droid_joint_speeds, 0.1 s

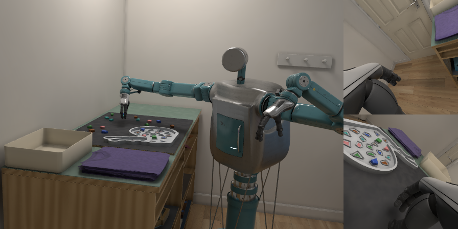R joints 81 75 -50 28 106 -100 -96, 404 -666 923, 0 0 -100, 64 77 0, 26, tips 15 26 124, 24 68 126, 6 67 125. L joints 115 104 -67 126 94 -87 23, 368 441 1080, 0 0 -100, -100 0 0, 96, tips 15 12 123, 21 -106 124, 4 -106 125. Torso joints 228. Base. Camera 1385 1283 1406, -55 -81 -21, -83 55 5

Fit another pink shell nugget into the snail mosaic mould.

[-0.05, 0.04, 0.01, 0.08, 0.04, 0.02, 0.04, 0.73, 0.000, 0.000, 0.000, 0.000, 0.000, 0.000, 0.000, 0.000, 0.000, 0.00, 0.01, -0.01, -0.01, 0.00, 0.01, -0.02, 0.00, 0.000, 0.000, 0.000, 0.000, 0.000, 0.000, 0.000, 0.000, 0.000, 0.000, -0.100, -0.265, 0.55]
